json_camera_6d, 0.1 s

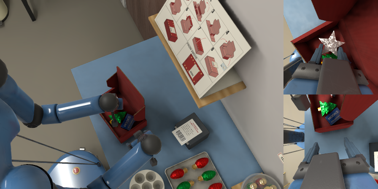R -17 196 1424, -24 5 97, 80 -55 23, 84. L -127 50 1553, 4 8 100, 100 1 -4, 50. Base. Camera 1479, -3 -43 -90
{"right": {"position": [-0.017, 0.196, 1.424], "rotation": [-0.544, -0.835, -0.088, 0.805, -0.548, 0.228], "gripper": 0.084}, "left": {"position": [-0.127, 0.050, 1.553], "rotation": [0.014, -0.997, 0.079, 0.999, 0.011, -0.037], "gripper": 0.050}, "base": [0.000, 0.000, 0.000]}

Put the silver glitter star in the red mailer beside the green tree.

{"right": {"position": [-0.018, 0.196, 1.424], "rotation": [-0.544, -0.835, -0.088, 0.805, -0.548, 0.228], "gripper": 0.084}, "left": {"position": [-0.121, 0.054, 1.583], "rotation": [-0.017, -0.997, 0.076, 0.999, -0.020, -0.031], "gripper": 0.048}, "base": [0.000, 0.000, 0.000]}
